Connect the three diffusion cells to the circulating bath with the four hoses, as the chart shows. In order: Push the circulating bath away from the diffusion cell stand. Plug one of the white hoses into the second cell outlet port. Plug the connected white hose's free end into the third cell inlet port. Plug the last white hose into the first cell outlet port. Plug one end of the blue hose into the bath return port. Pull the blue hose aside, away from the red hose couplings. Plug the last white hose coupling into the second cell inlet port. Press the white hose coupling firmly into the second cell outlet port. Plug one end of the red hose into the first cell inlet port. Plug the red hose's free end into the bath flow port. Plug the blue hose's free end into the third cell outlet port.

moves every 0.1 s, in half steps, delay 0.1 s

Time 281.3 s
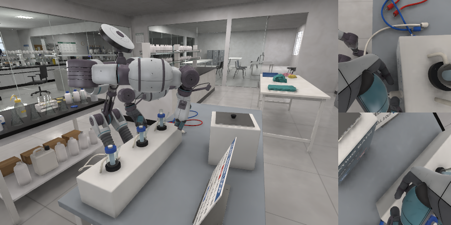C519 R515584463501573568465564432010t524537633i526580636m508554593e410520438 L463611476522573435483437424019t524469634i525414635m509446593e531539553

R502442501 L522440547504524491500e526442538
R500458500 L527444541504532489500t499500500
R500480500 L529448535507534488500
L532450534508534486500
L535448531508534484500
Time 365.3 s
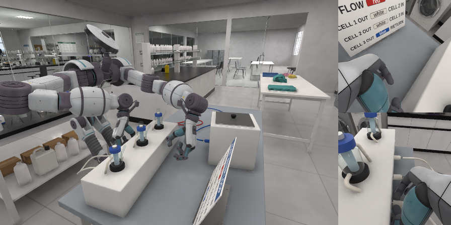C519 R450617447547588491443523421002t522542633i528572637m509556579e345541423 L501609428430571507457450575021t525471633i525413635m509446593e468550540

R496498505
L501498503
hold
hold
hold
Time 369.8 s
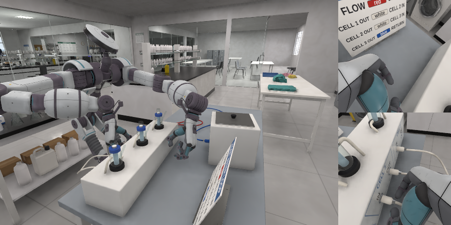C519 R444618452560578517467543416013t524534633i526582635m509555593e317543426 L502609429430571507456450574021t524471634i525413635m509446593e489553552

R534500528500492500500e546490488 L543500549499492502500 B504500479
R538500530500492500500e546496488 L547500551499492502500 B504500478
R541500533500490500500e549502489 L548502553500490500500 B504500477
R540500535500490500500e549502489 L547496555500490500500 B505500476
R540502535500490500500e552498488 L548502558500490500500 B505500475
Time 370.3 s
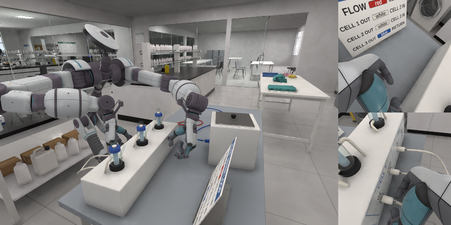C519 R444618452560578517467543416013t524534633i526582635m509555593e318542425 L502609429430571506456450574021t524471634i525413635m509446593e501553557

R542500536500490500500 L551500557500490500500 B505500475
R542500536500490500500 L553502557502490501500 B504500476
R542498536500490500500 L551494557499492502500 B504500476
R540500535502490501500 L547498555499492502500 B504499476
R539498532501490498500 L545500554500490500500 B505499476
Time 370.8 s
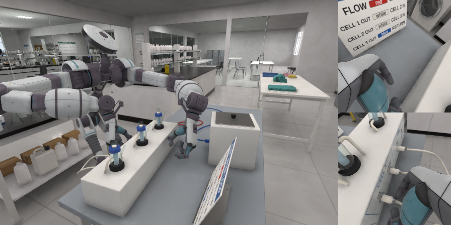C519 R444618452560578517467543416013t524534633i526582635m509555593e318542424 L502609429430571506456450575021t524471634i525413635m509446593e511555559

R538500530501490498500 L545502550500490500500 B505500477
R536502529500492500500e546496492 L544502547502492501500 B504500479
R534500528500492500500 L542500547502494501500 B503500481
R530500527500492500500 L537498543500494500500 B503500482
R525502523500494500500 L532500538500494500500 B503500483
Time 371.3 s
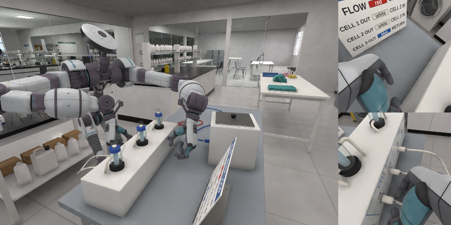C519 R444618452561578517468544416013t524534633i526582635m509555593e318542424 L502609429430571506456450575021t524471634i525413635m509446593e518554560

R524500520500494500500 L528498533500494500500 B503500485
R522500515 L526500527500494500500 B503500488
R518500514500496500500 L521500523 B502500490
R513498511500496500500 L517500517500498500500 B501500492
R508498507 L510498513500498500500e507492514 B501500494
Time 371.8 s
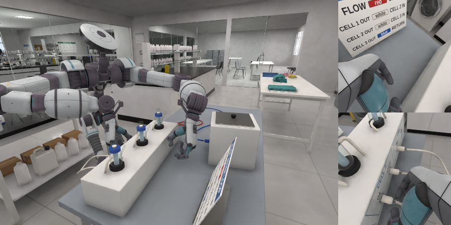C519 R444618451560578517467544416013t524534633i526582635m509555593e318543424 L502609429430571507456450575021t524471634i525413635m509446593e522554560

R505500504 L505498509
R504500501 B500500499
L502504501
hold
hold
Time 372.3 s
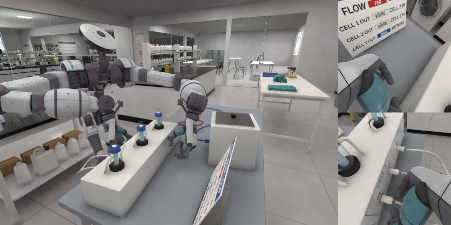C519 R444618452561578517467544416013t524534633i526582635m509555593e318543424 L502609429430571506456450575021t524471634i525413635m509446593e522553560

hold
R501500498t500499500i500499500 L495510491493504502500t500499500i500501500
R503500497t500503500i501495500 L490518483486506503500t500496500i500505500
R504502495 L485524477483508504500t500495500
R504502495t500504500i501495500 L486522475483508504500i501505500
Rt500503500i500495500 L484524476482508502500i500503500
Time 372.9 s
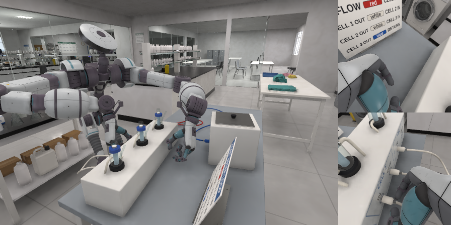C519 R444618451561578517467544416009t524537633i527577635m509555593e318543424 L500612425429570504461456581015t524467634i526417635m509446593e521560559

R500500500500502500500i500495500 L485524479482508502500t500498500i500502500
Rt500502500i500495500 L485522479481508503500
Rt500503500i501495500 L486524482481506503500t500501499i500502499
Rt500504500i500500499 L484518487484504502500t500499498i501504498m500500498
Rt500504500i500501499 L484514496488504502500t500499500i500501500m500500499
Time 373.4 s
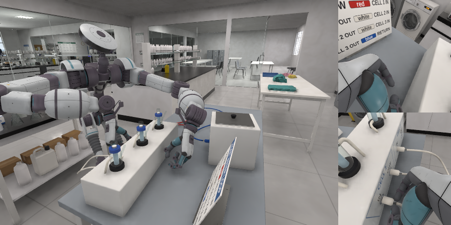C519 R444618451561578516466544417003t524540633i527572636m509555593e318543424 L496618420428569498467468589011t524465633i526420635m509446593e519567559

Rt500504500 L487506501491504501500t500498500i500502500
Rt500504500 L491508505t500499501i500498501m500500501
Rt500504500 L495504502497500501500
Rt500504500
Rt500500499i500499499
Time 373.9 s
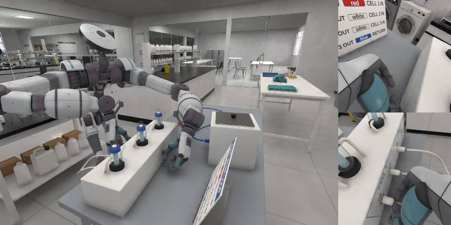C519 R445618451561578516466544417000t524546634i527574635m509555593e318543424 L493620419427568495470474592010t524463633i526421635m509446593e518571561

Rt501503498i501496498m500500498
Rt501505496i501493497m500499496
Rt501507497i502492497
Rt500506497i501493497m500500496
Rt501506497m500500496 L500502500
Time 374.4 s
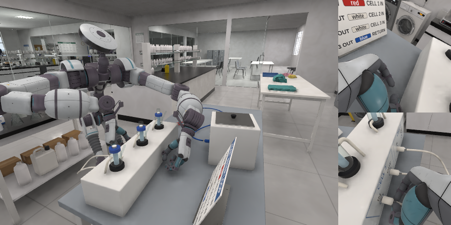C519 R444618451561578516466544417000t524547633i527573635m509554589e318543424 L493620419427568495470474592010t524463633i526421635m509446593e518571560

Rt501507496i501492496m500500496
Rt501506497i501493497m500500496
Rt501507497i502492497m500500496
Ri502492496m500500496
R504498500t501512494i502488494m500500496 L497500501
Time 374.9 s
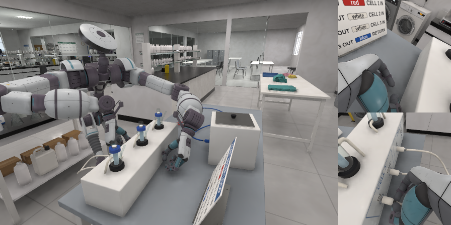C519 R444618451561578516466544417000t524547633i527572636m509554582e318543424 L493620419427568495470474592010t524463633i526421635m509446593e518571560

R510498497t502514492i503485492m500501497 L492500503
R512498496t502515492 L492500503
R517496496m500501499 L490502503
R520494497i501484491m500501499 L488504504
R523492496 L485504505t502503501
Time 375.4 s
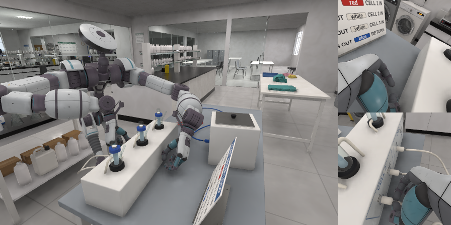C519 R445618450560578516465544417000t524549632i528573636m509556579e320543424 L492619420427568496470474592007t522460632i526421635m509446593e519571561

R524494494 L485506505
R524494494 L483506504t503507502
R527494491 L480508503
R532494491 L477508504t504511503
R530494490 Lt505512504
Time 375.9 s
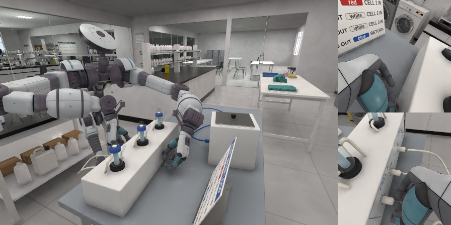C519 R446618450560578516465544417000t522549631i526574636m509556579e321543424 L491619421426567497472473592002t521455630i526421635m509446593e519571561

Lt506515505
Lt506517506
Lt506518505
Lt506519505
R516494493t507509497i503484491m500500501 L487504499t507520505
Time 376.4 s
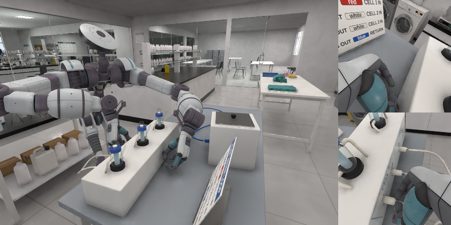C519 R447618450560578516465544417000t519550630i526575637m509556579e322543424 L492619421426567498473473592003t522456630i526421635m509446593e519571561

R505494498t506498501i502495495m500499506 L507494492t507521506
R500496500t504486505i500507498m500501509 L515470489498494495500t508523506
R497496501t503482503i499511498m500499511 L511436494t507518503
R497496503t503482503i498512500m500499509 L503414499t504511501e517450507
Rt502491500i499507500 L498412499t503505500e515448506
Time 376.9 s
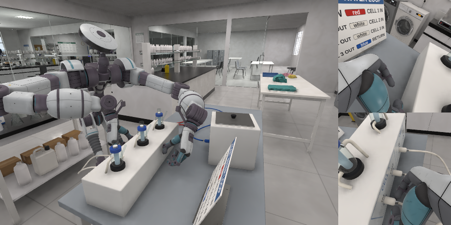C519 R447617450561578516466544417016t523533634i526584635m509555591e321543424 L495609419427568496471474592025t528478636i526421635m509446593e519566560

Rt501497500i499502500 L496422499t502501500e511456500
Ri500499500 L500438500t496491499e508466501
L504462500t494486498
L503482499t495488498
Lt498492498
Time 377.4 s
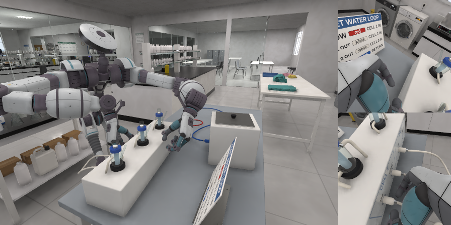C519 R446617451561578516466544417019t524530634i525586635m509554593e320543424 L495595419427568495470474592016t525469634i526421635m509446593e521558560

hold
L500500500t500496498
Lt500497499
R497486501t500504500i500497500 L499508491t500498500
R495460502t500502499i500498499e491476501 L498522478
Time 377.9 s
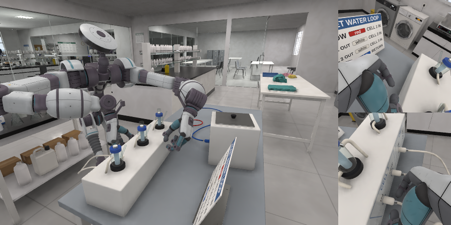C519 R446617451561578516466544417019t524530634i525585635m509554593e320543424 L495595418427568495470474592010t525463633i526421635m509446593e521558560

R488446491t501507498i501494498m500500497e480468503 L495536468
R478448468t500501500i500498500m499500500 L494544467
R471466448502498501500t500501500i500498500m499500500 L495548474
R469484432t501506498i501494498m500500498 L495550485
R470508430t500500501i500501501m501500501 L497556497
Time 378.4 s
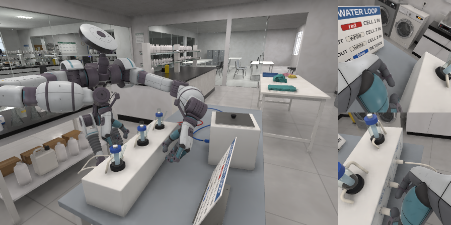C519 R442606443561578517467544416012t524535633i526581634m508554592e312538425 L494605411427568495470474592010t525463633i526421635m509446593e516563553

R476528437t500499501e459508512 L497558501
R486540454m500500502e480510507 L497552501
R497544475e493514502 L495544502
R503542493e507516498 L490532505
R504532500 L487516506
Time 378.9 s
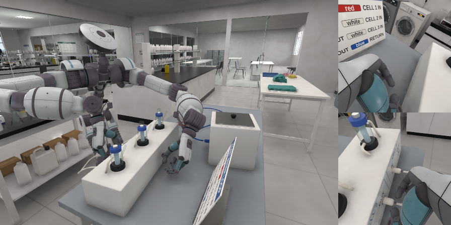C519 R437614431560578517467544417013t524535634i526582635m508554593e303540427 L493619412427568495470474592010t525463633i526421635m509446593e514570552

R502520501 L490506505
hold
hold
hold
Rt500502500i500498500
Rt500505500i500495500
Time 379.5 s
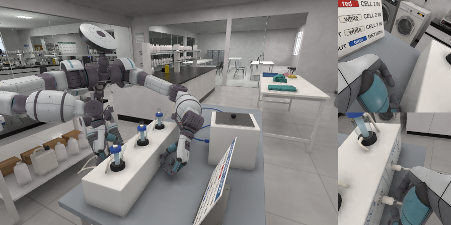C519 R438618431560578517467544416013t524535634i526582635m508554593e304542427 L491620412427568495470474592010t525463633i526421635m509446593e514571553

hold
Ri501495500
Ri501495500
Ri501495500
Rt500502500i501495500
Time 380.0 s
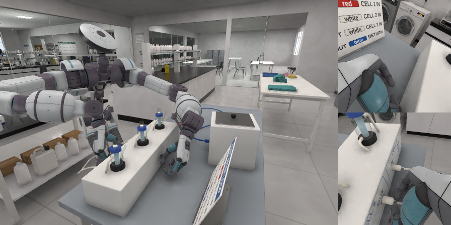C519 R438618431560578517467544416004t524540634i527574636m508554593e304542427 L491620412427568495470474592010t525463633i526421635m509446593e514571553

Rt500504500i500500499
hold
Rt500504499
Rt500504499
Rt500504500
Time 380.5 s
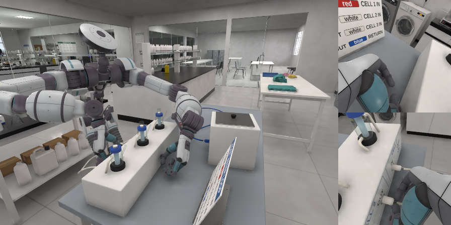C519 R438618431560578517467544416000t524545633i527575635m508554593e304542427 L491620412427568495470474592010t525463633i526421635m509446593e514571553

Rt500503500
Rt500503500
Rt500500499i500498499
Rt501503497i501495498m500500497
Rt501504497i501494498m500499496
R501500498
Rt501505498i501494498m500500496
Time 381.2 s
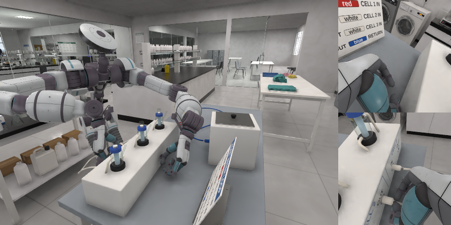C519 R438618431560578517467544416000t524547632i527573635m508553589e304542427 L491620412427568495470474592010t525463633i526421635m509446593e514571553

Rt501507497i501493497m500500496
Rt501508496i501492496m500500496
Rt502510495i502490495m500500496
Rt502511495i502489495m500500496
R505500498t502512494i502488494m500500496 L497500501
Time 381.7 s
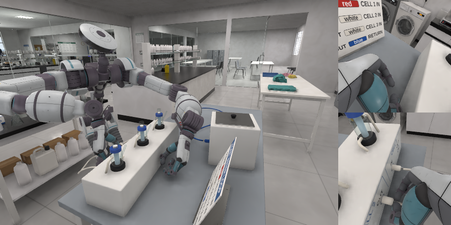C519 R437618431560578517467544417000t524548632i527573635m509554584e304542427 L491620412427568495470474592010t525463633i526421635m509446593e514571553

R510498497m500501497 L494500504
R514496497m500501498 L492502503
R517496496m500501498 L492502503
R519496497 L490504503t500502501
R521496495 L488504504t501504501
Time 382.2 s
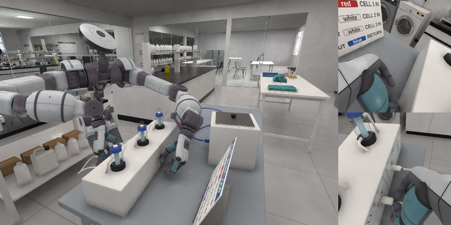C519 R438618431560578517466544417000t524549632i527573635m509555579e305542427 L490619413427568496470474592007t523460632i526421635m509446593e515571554

R524496494 L486506503t501505502
R526496493 L486506503t502507502
R528494494 L484508502t503508503
R528494494 L481508503t504510503
R526494493 Lt504512504
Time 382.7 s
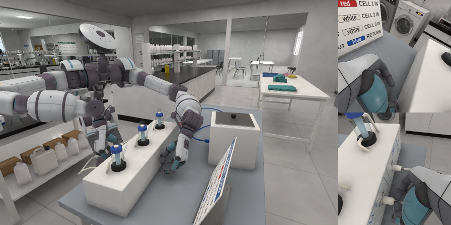C519 R440617430560578516466544417000t519550630i526576637m509555579e307542426 L490619414426568497472473592004t522457631i526421635m509446593e515571554

Lt505513505
Lt505515505
Lt505516505
Lt506517504
Lt506518505
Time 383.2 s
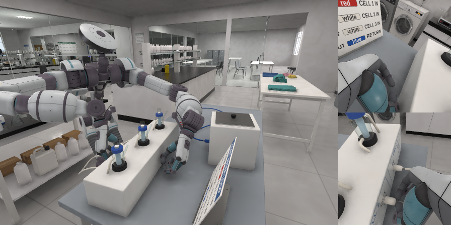C519 R440617430560578516466544417000t518550630i526575637m509555579e307542426 L490619414426567497472473592005t523458632i526421635m509446593e515571554

Lt506518505
Lt507520505
Lt507521505
Lt507523505
Lt508521503
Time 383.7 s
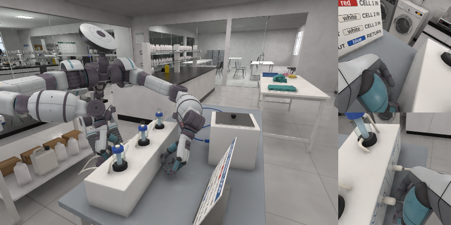C519 R440617430560578517466544417000t518550629i526575637m509555579e307542426 L491619413426567498473473592007t523460633i526421635m509446593e514571553

Lt508519502
L472506506t509517502
Lt509515502
R516496498 Lt510514501
Lt509517502
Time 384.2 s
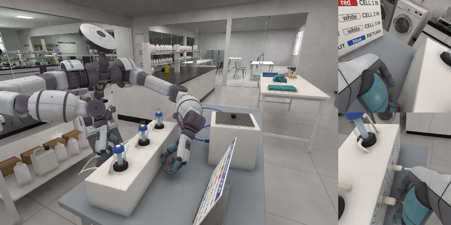C519 R441617430560578516466544417000t518550629i526575637m509555579e307542426 L491619414426567498473473593007t523461631i526421635m509446593e514571553

Rt507509498i503485492m500501500 L473504502t509515501
R508496501t507504500i502489494m500500502 L489488496t509515502
R500496504t505493503i501500497m500500507 L507464488t509515503
R496496505t503483503i499508498m500499511 L511424487t509516504
R496496505t503481504i499511499m500501509 L507396494t505507501
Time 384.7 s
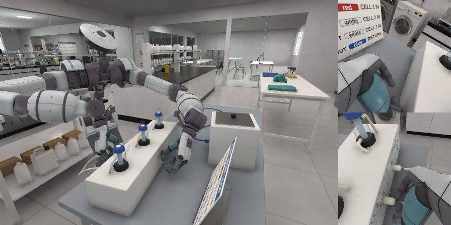C519 R440617430561578517466544417000t521548630i527576636m509555583e306542426 L493615412426567497473473592018t528471632i526421635m509446593e514570552

Rt502486502i498510500m500500507 L503398499e517440505
R499500504i499504501m500500504 L500418500t499498500e514450503
Ri500501500 L503454499t494491500e507472503
Ri500499500 L503482499t493489500e503490499
Le501498498
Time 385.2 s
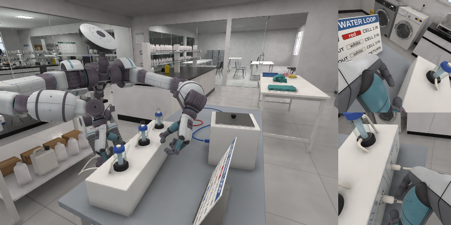C519 R440617431561578517467544416019t524531633i525586635m509555593e306542427 L493595412427569495470474592017t528470633i526421635m509446593e517558553

Lt498495500
R498498499t500501500i500499500 Lt499502500i499496500
R491484494t500505500i500496500 L500478500t500505500i499494500
R483464489i500495500e478478506 L501454503
R474438483 L507428516503500499500
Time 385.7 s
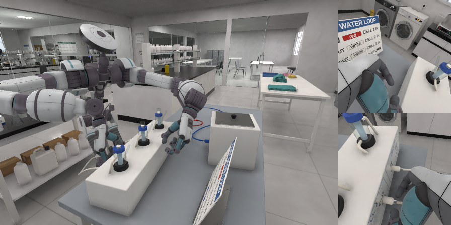C519 R439615430560578517467544417015t524533634i525583635m509555593e305542427 L493592411427568495470474592016t524468633i526416635m509446593e517557553

R471418482i500497500 L515416534506498496500
R475406486t500501500 L526418555511496494500
R482402491t500501500i500499500 L536434572516494491500
R491400494t500500499i500497499m500500499e484464507 L544452586517492490500
R495400496t500499500i500500499m500500501 L548462592515492489500
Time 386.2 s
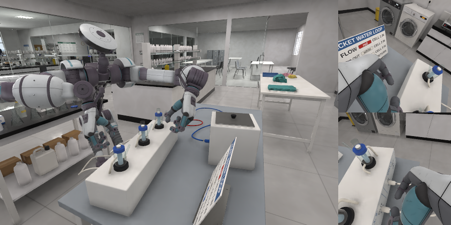C519 R432590426561578517467544417010t524536633i526579635m509555593e295533430 L501573427432573499463467587019t524469633i525415635m509446593e525542564

R499398497t500501500i500501500 L546468596511490487500e533454584
R500400500t500501500m500500501 L544472597510488487500
R502408501i500500501e510464502 L536472600506486485500
R502420501e510466502 L527476605501482486500
R500438500e506474502 L517484610498480484500
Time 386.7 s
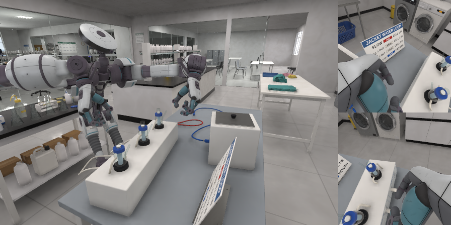C519 R432565426561578517467544417010t524537633i526580636m509554593e296524431 L511566452442581495448468579019t524469633i525415635m509446593e533533590

R500456500 L505490612494478483500
R500474500 L491498610491476484500
L481500609487472484500
L474506604487472484500e495500623
L472508599484472485500e489504616
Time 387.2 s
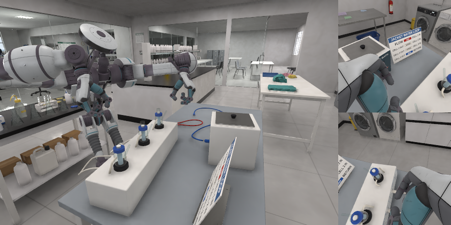C519 R432559426561578517467544417010t524537633i526579636m509554593e296522431 L509566480459587474427485566019t524469633i525415635m509446593e534531625

L474508587485474488500e486508600
L477508575487476489500e487510583
L482508557490482492500e487506559
L486508540493488495500
L494504521497494497500
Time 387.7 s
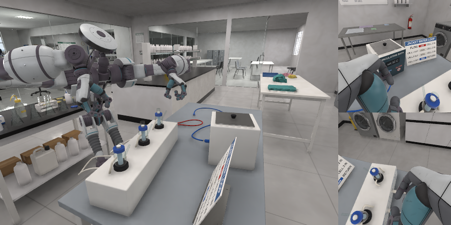C519 R432559426561577517467544417010t524537633i526579636m509554593e296522431 L504567498473586457415500552019t524469633i525415635m509446593e531533645

hold
hold
hold
hold
B498501508
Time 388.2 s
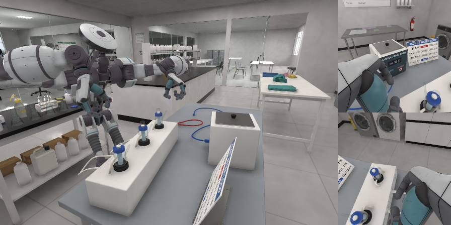C519 R432559426561578517467544417010t524537633i526579636m509554593e296522431 L504567499474586457414500551019t524469633i525415635m509446593e531534646

B493504523
B488507541
B484509556
B481510564
L500498504 B480510566
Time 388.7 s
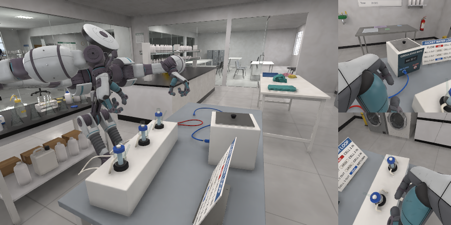C519 R452559442558577525478544413010t524537633i526579636m509554593e312522430 L514568523480587454408500540019t524469633i525415635m509446593e523533667

B482509560
R497500497500500500500 B486507548
R498502495 B491505531
hold
hold
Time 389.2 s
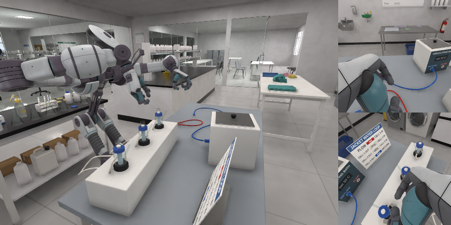C519 R474558469553578534493544410010t524537633i526579636m509554593e343522432 L521567559488586451403500523019t524469633i525415635m509446593e502534707

hold
hold
hold
hold
hold
